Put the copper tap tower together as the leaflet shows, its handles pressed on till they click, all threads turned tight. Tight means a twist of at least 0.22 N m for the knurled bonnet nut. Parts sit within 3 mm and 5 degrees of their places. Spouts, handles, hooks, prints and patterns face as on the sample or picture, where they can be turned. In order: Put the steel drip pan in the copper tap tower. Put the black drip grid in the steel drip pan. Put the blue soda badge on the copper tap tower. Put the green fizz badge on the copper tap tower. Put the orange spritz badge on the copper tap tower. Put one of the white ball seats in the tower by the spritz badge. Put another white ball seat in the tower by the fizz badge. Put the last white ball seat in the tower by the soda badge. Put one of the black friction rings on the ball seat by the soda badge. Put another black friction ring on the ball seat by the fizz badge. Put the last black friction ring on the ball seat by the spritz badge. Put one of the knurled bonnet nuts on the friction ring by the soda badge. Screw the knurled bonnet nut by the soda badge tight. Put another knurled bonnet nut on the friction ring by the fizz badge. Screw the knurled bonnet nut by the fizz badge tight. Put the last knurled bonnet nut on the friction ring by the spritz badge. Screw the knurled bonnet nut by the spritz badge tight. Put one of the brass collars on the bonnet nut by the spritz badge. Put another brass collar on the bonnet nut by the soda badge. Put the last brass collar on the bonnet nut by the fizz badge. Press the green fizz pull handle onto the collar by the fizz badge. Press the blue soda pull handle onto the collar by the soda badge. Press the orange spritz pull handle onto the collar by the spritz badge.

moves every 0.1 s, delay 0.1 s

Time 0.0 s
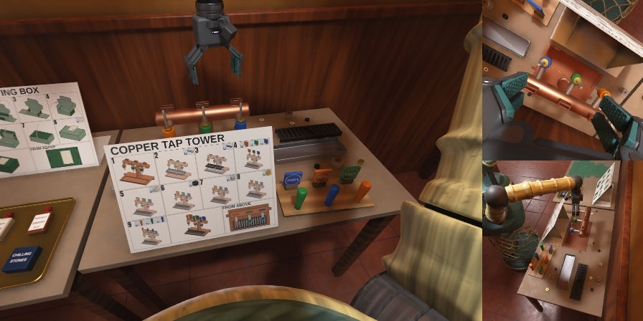C545 R480565398500600500409500459112e581482336

hold
B501500495
R500500500 B504500482
R501500500 B508500464
R502500500 B511500449
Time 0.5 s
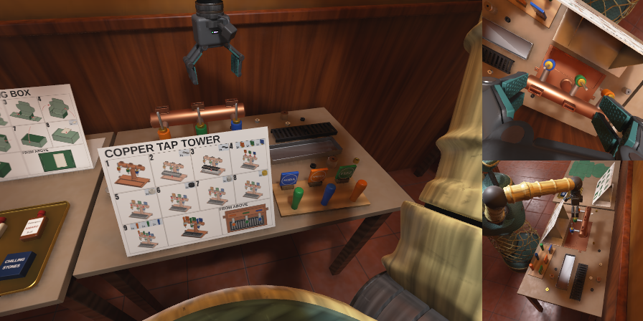C545 R480565398500600500409500459112e581482336

R502500500 B512499440
B513499435
R501499499 B514499437
R500500500 B513499444
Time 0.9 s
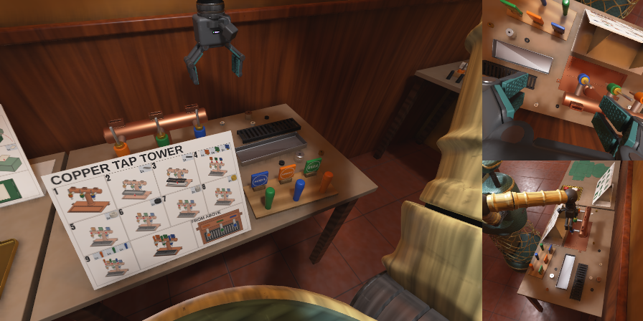C545 R480565398500600500409500459112e581482336

B509500456
B506500471
R498498498
R496499499
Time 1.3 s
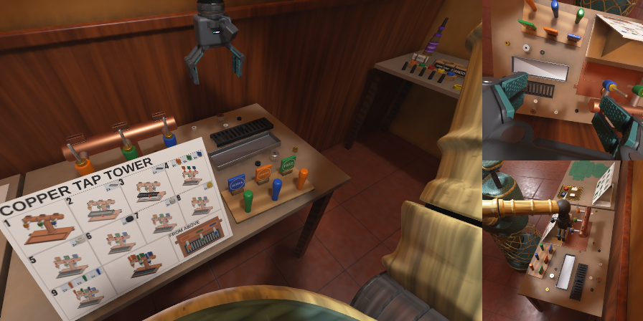C545 R480565398499600500409499459112e581482336

hold
hold
R501500500
hold
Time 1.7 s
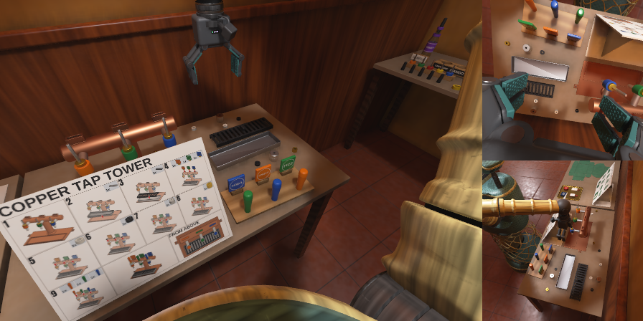C545 R480565398500600500409500459112e581482336

hold
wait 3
R500500500
R500501500499499500500
R501503501498497501500
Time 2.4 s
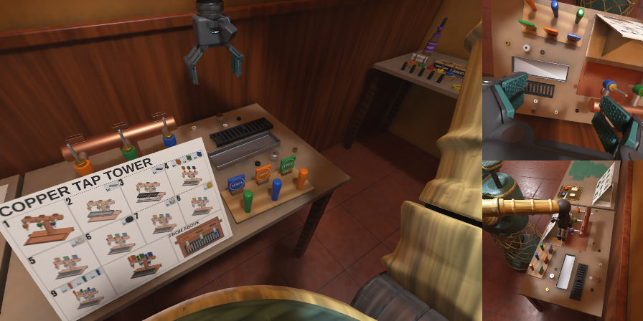C545 R480565398500600499409499458112e581482336

R502505502498496501500e501502502
R503506502497495501500e500501501
R503506502496494502500e501503503
R504508504496492503500e503506505
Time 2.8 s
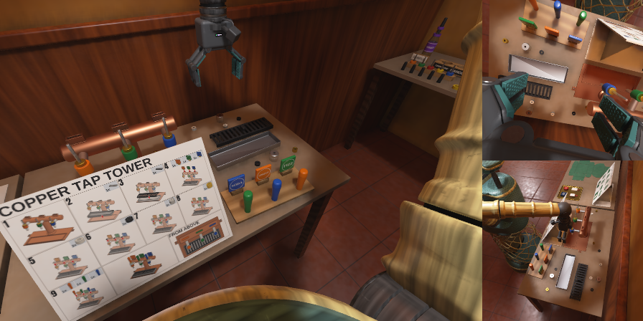C544 R481568399498600494413495452112e582484338

R506510505496491503500e503507506
R506512504495490503500e503507507
R505513504494489504500e503508508
R506514505494489505500e504509508
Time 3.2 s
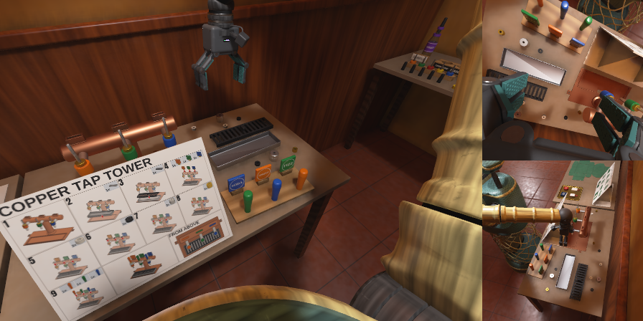C545 R484573401494599486421487440112e583487341

R508515507494488506500e505510508
R509515507494487507500e505510508
R508516507494486508500e505511509
R508517507495486510500e506511509
